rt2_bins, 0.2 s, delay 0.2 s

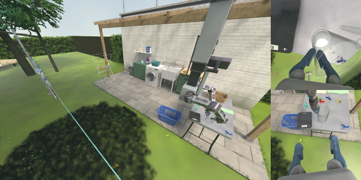R 386 -69 1098, -14 70 -70, 94 32 14, 72. L 339 254 866, 20 6 -98, 94 27 21, 2. Base. Camera 126 -1296 2015, -56 64 -53, 76 65 -1

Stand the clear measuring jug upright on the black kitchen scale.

0 128 128 128 128 128 128 0 104 129 147 128 128 108 255 128 128 128
